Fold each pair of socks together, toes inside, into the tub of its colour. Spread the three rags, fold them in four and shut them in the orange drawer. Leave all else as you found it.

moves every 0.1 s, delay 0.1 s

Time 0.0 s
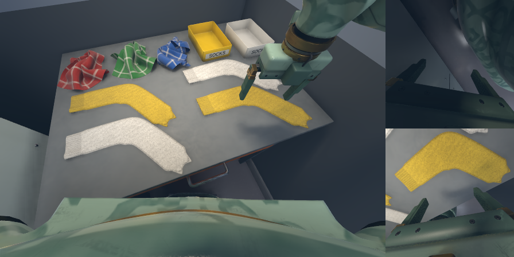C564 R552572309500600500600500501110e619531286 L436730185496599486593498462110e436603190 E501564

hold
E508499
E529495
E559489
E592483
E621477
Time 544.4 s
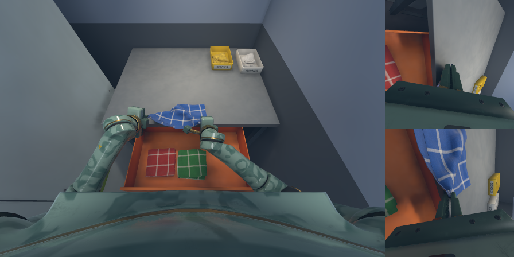C560 R515634338491564576499424564007e576613252 L449625338500571571517430570002e416611239 E500560

R504470513 L503482510
R504468514e495496516 L503479512e507499520
R504467515 L503476514501500500500
R505465517 L504473517502500500500
R505463519 L504471519502500500500
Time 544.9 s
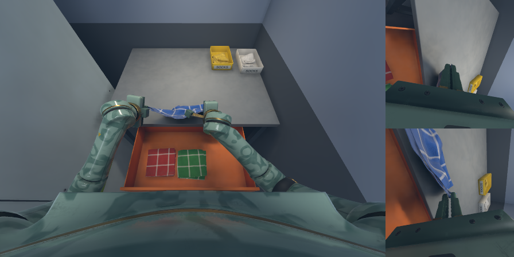C560 R517619345490564576499424564007e573612259 L451615344499570571516430569002e421611248 E500560

R504462520 L504469520502500500500
R504462521 L503467521502500500500e511492532
R504463522 L503467522502500500500e510489533
R504463523 L503467523502500500500e511488533
R504464523501501500500 L504467524503500500500e512486531
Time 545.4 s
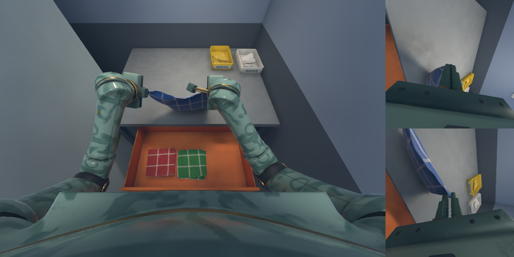C560 R519599356490564576499424564007e565607271 L452599355499568573516428567002e428608264 E500560

R504464525502501500500 L504466525504500500500e511484531
R504463527503500500500 L504464526504500500500e509481531
R504464528503500500500 L503464527504500500500e508479531
R503465529503500500500 L503464529504500500500e507476530
R503468529503500501500 L503467530504500500500e505475528
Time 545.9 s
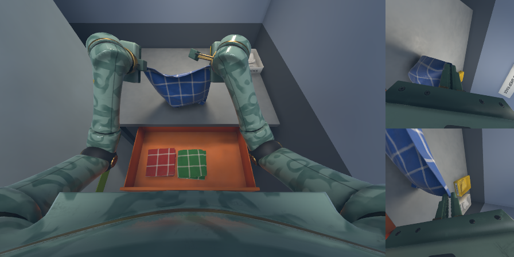C560 R521580369491562578499422562007e559596286 L454580368499564577517424563002e433598281 E500560

R503473530503500501500 L503472531504500500500e502476525
R504478532503500500500 L503477532504500500500e500477521
R503483533 L502483533503500500500e499478519
R503487534502500500500 L502487534502500500500e500477518
R502491535 L501491535502500500500e500476517
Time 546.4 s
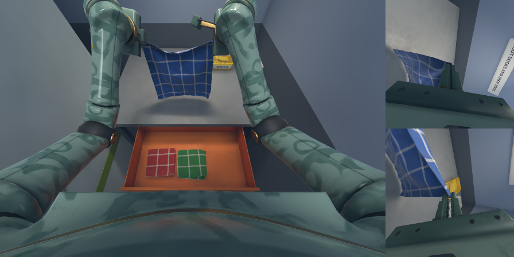C560 R522567386491559580499419559008e559583298 L456567385499559581517421559002e434585294 E500560

R502492536 L501492536
R502494537502500500500 L500494537
R502496536 L501496535
R502498523 L501498522502500500500
L500499508
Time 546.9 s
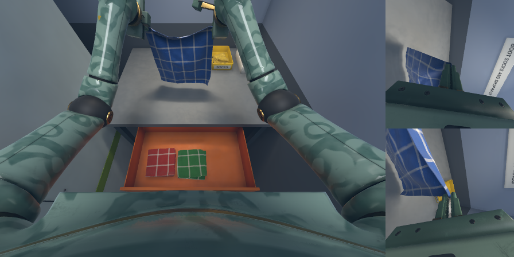C560 R523563406491557581500418558008e559568306 L456563405499558581516420558002e436571303 E500560

R500500499 L499500499
hold
hold
hold
L501500499
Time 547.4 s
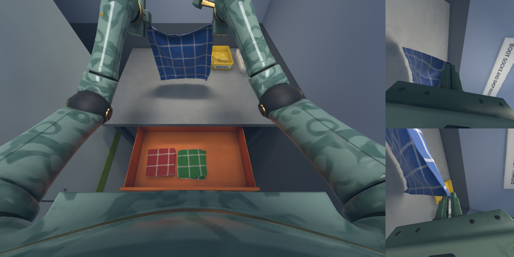C560 R523563408491557582500418557008e559566307 L456563407499557582516419556002e436570304 E500560

L501500499
hold
hold
hold
hold
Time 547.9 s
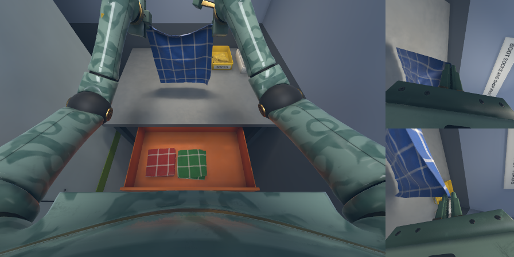C560 R523563408491557582500418557008e559566307 L456563407499557582516419556002e437570304 E500560

hold
hold
hold
hold
hold
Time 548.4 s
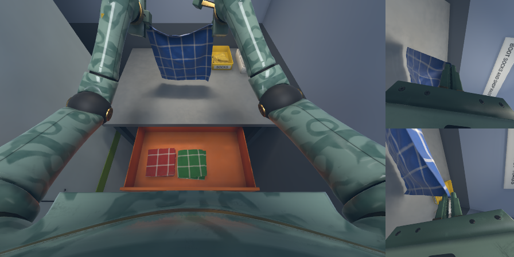C560 R523563408491557582500418557008e559566307 L456563407499557582516419556002e437570304 E500560

hold
hold
hold
hold
hold
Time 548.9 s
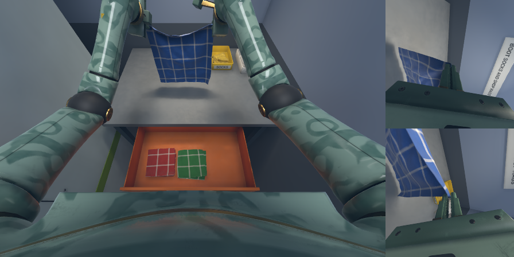C560 R523563408491557582500418557008e559566307 L456563407499557582516419556002e437570304 E500560

hold
hold
hold
hold
hold
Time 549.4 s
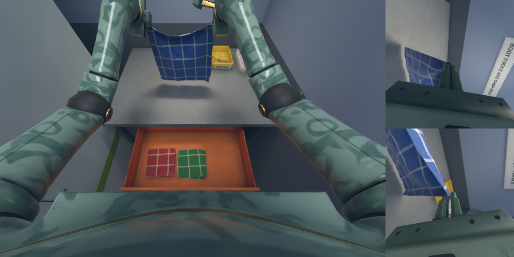C560 R523563408491557582500418557008e559566307 L456563407499557582516419556002e437570304 E500560

hold
hold
hold
hold
hold
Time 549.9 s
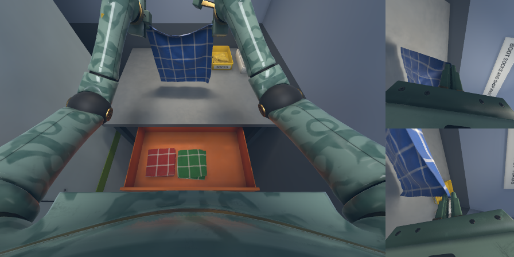C560 R523563408491557582500418557008e559566307 L456563407499557582516419556002e437570304 E500560

hold
hold
hold
hold
hold
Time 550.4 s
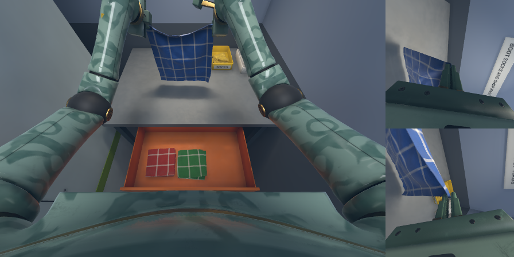C560 R523563408491557582500418557008e559566307 L456563407499557582516419556002e437570304 E500560

hold
hold
hold
hold
hold
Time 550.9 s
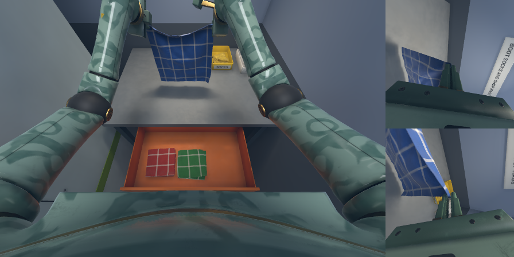C560 R523563408491557582500418557008e559566307 L456563407499557582516419556002e437570304 E500560

hold
hold
R501499512501500500500 L499499512501500500500
R501500524503500500500 L497500524503500500500
R502500527504500500500 L497500527504500500500
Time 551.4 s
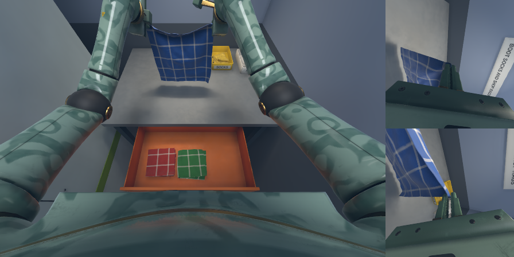C560 R523563411491556582500417556008e559565308 L456563411499556583516419556002e437569304 E500560

R501502522505499500500 L497501522505500500500
R500501517505499500500 L497501517505500500500
R501502512505500500500 L498503512505501500500
R500503508505500500500 L498503508504501500500
R500505504504500500500 L499505504504500500500
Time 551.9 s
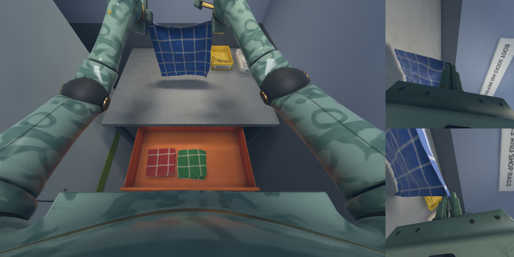C560 R524564421490549586500413550008e557557310 L454565420499550587517415549002e438563307 E500560

R501508498 L500507498
R501511492499500500500 L500512493499500500500
R500513487498500500500 L499514488
R500515483498500500500 L500515483498500500500e491518491
R500514477497500500500 L500514477497500500500e490521489
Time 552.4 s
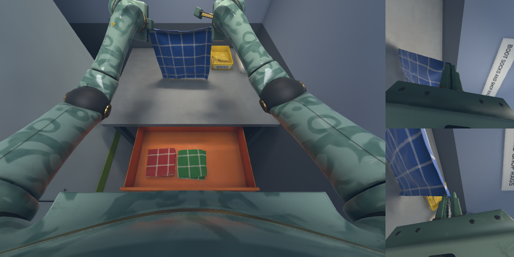C560 R524570418490549587500413549008e559563308 L454571418499549587517414549002e437568305 E500560

R500512472496500500500 L500511472495500500500e492522488
R500511467495500500500 L500511467495500500500e493525486
R500510465495500500500 L500511464495500500500e493525484
R500511464495500500500 L500511464495500500500
R500512465495500500500 L500512465495500500500
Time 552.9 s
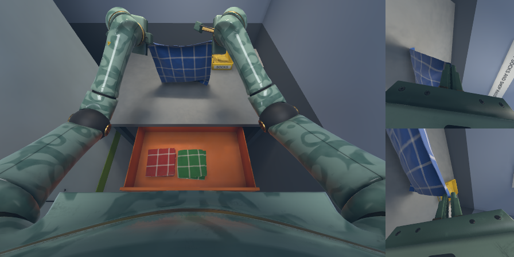C560 R524577402490556583499417556008e563577302 L454577401499556583517418555002e432580297 E500560

R500512465495500500500 L500512465495499500500
R500512467495500500500 L500512467495499500500
R500507478 L500507479
L500503492
L500501499499500500500
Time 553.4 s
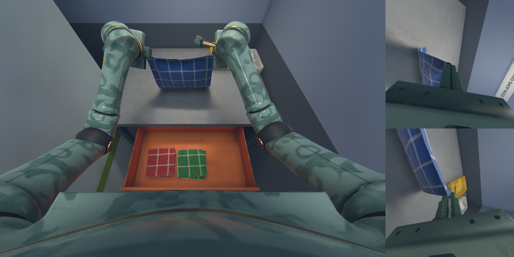C560 R524582388490561579499421561007e564589294 L454582387499561579516422560002e431591289 E500560

hold
hold
hold
L500498499
R499499499
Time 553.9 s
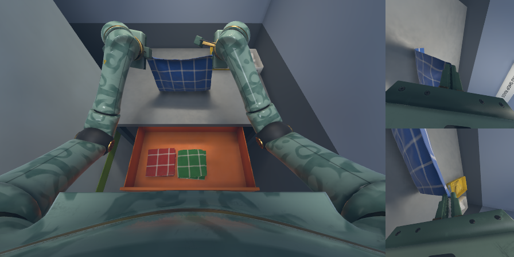C560 R524582388490561578499421561007e564588294 L454583387499562579516422561002e432591289 E500560

hold
hold
hold
hold
hold
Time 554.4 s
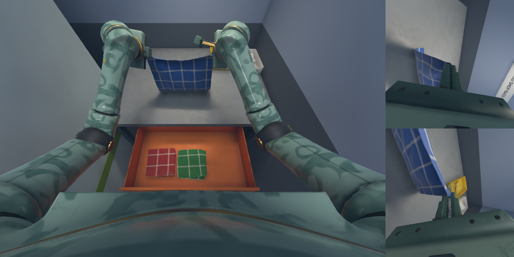C560 R524582388490561578499421561007e564588294 L454582387499562579516422561002e432591289 E500560

hold
hold
hold
hold
hold
hold
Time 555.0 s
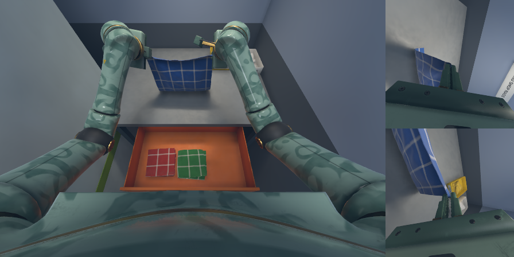C560 R524582388490561578499421561007e564588294 L454582387499562579516422561002e432591289 E500560

hold
R500508485499500500500 L500508485499500500500e494509491
R500517472498500500500 L500517471498500500500e493518480
R500522465497500499500 L500521465498500500500e494522475
R500521467 L500520468498500500500e496519475
R500523470498501500500 L500523471497500500500e495518475
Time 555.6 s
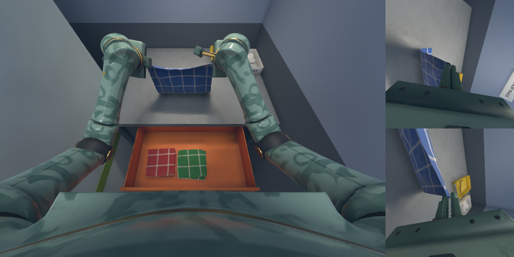C560 R524588378490563577499423563007e565595288 L455588378499563578516424562002e429597283 E500560

R500523472498501500500 L500523472
R500523473498500500500 L501523473498500500500
R500523474498500500500 L500523474498500500500
R501523475498500500500 L500524474498500500500
R500524475 L500524475
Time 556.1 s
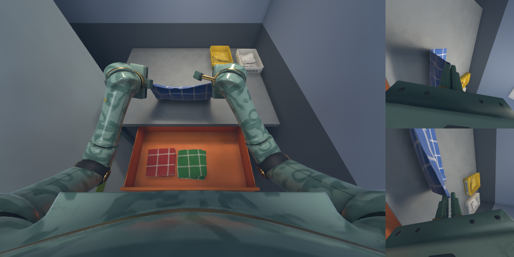C560 R524600364490565575500425566007e567605275 L455600363499566575517426565002e427605269 E500560

R499524475 L500524476499500500500e490508474
R500524476499500500500 L500524476e488507474
R500524477 L500525477e489506473
R500525478 L500525477e490505472
R500525477 L500525477e490503472
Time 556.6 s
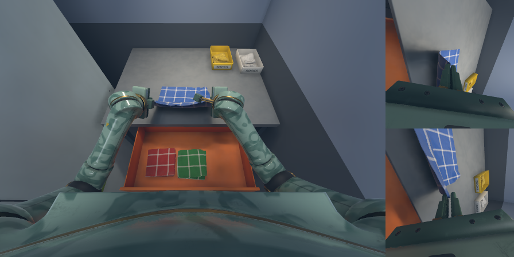C560 R524613351490567574500426567007e572610262 L455613350499567574517427566002e422610254 E500560

R500525477 L500525477e491502473
R500526476 L500526477e491501472
R500527476 L500526476e491500473
R500526477 L500525477e492499475
R500525478 L500525478e493499476
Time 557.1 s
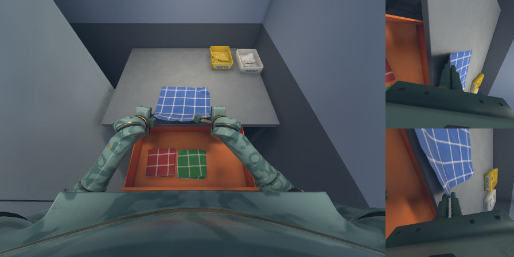C560 R524627339491567574500426567007e579613250 L455627338499567574516427566002e417611239 E500560

R500521482 L500522482e494498481
R500519484 L500519484e495498484
R500516487 L500516487e496498487
R500514489500499499500 L501514489
R500508494 L500509493
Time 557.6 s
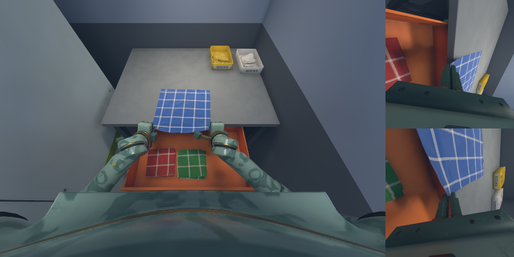C560 R524638330491567574500426567007e583614241 L455638329499567574516427566002e414610229 E500560

R500503498500500500500
L500500500
hold
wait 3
L500500501
R501500500
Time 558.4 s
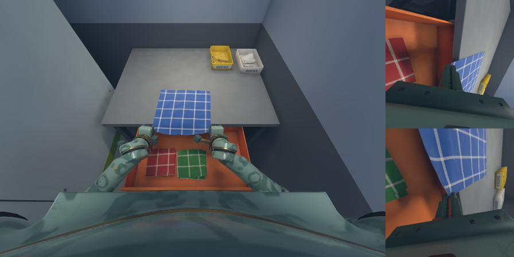C560 R524641328491567574499426567007e584614240 L455641327499567574516427566002e414610227 E500560

hold
hold
R500499500
R500500500500500500504 L500500500500500500509
R500501500
R500501500500500500509 L500501500500500500520
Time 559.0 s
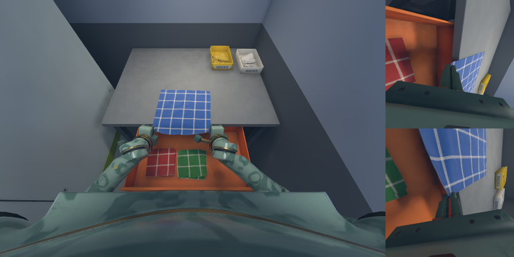C560 R524641328491567574499426567013e584613240 L455641328499567574516427566002e414610228 E500560

hold
R500500500
hold
R502498495500500500504 L498498495500500500504
R506495487499500500500 L494495487499500500500
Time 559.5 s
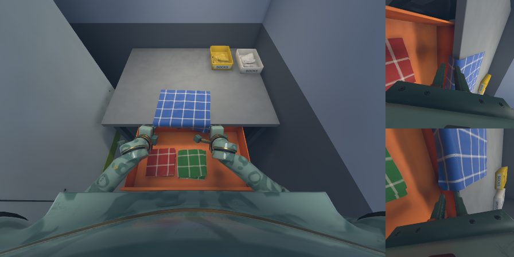C560 R524641329491567574499426567022e584613240 L455641328499567574516427566022e414610228 E500560

R506489485498500500504 L493489485497500500504
R503482491497500500500 L496482491497500500500
R501478498496500500504 L499478498497500500504e501501506
R500476500496500500500 L500476500496500500500e504503510
R499478504495500501504 L501478504494500498504e509505516
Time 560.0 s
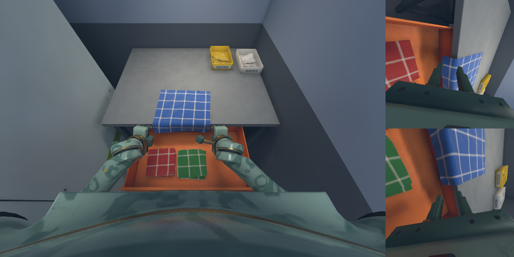C560 R527634324490570571499429570034e584614237 L453635323500570571516430569034e412609225 E500560

R498484511491500502500 L503484512490500494500e514506526
R496490521488500503504 L505490525488500491504e518506539
R494493532487500503500 L507493537487500489500e520504551
R493494537487500503504 L507494542486500489504e520499556
R494495537488500504500 L507495541486500489500e517493554
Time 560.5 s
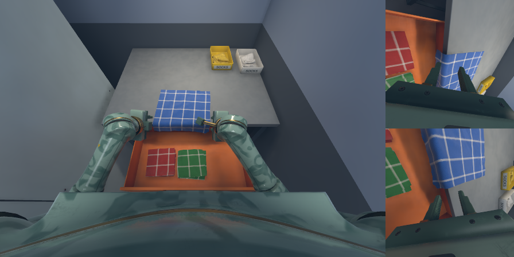C560 R525627332487581558501442581042e572615248 L455627333509581558509441581042e420612242 E500560

R497498532488500503500 L505497536487500491500
R499501527487500502500 L503500529487500496500
R500504523486500501500 L501503524486500499500
R500506521486500501500 L500506522486500501500
R500508519486501501503 L500508520486500501503
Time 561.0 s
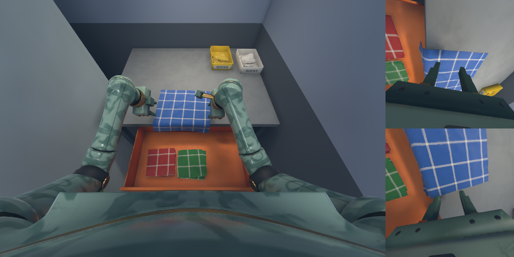C560 R523626349484592537503463593046e559608269 L457626351519591536503463593046e427606268 E500560

R500510518486501500500 L500510518486500501500
R500513517486500500500 L500513516486500501504
R501515515487500501500 L500515514487500500500
R501512511490500501500 L500513509490499500500
R501505505495500500500 L500506503495499501500
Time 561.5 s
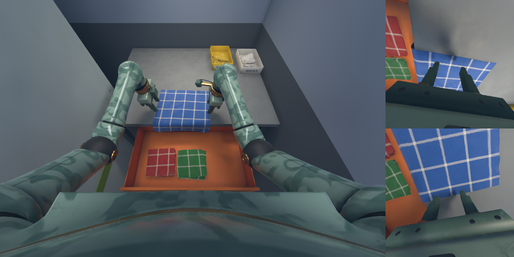C560 R523633358483598512503489599049e554597285 L457633360518598511503489599050e434595285 E500560

R500500500 L499501500499500501500
hold
R500500499
hold
hold
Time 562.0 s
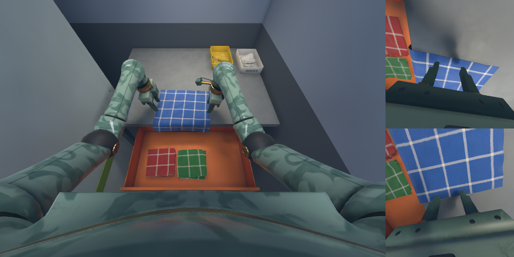C560 R523634360483598507503493600049e554594287 L457634362518598506503493600050e435593288 E500560

R501500499
hold
hold
hold
R498509498496501500500 L500509499496500500500
R496518497493501500500 L500517499493501500500
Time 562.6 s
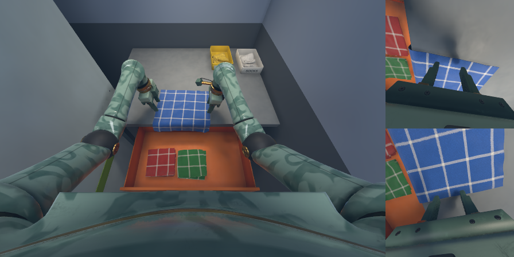C560 R523635360483598507503494600049e554594287 L457635362517598506503493600050e435593288 E500560

R497517498 L501517499494501500500
R499510499498500500500 L501510499
R500505499 L500505499
R500505499 L499504499
hold
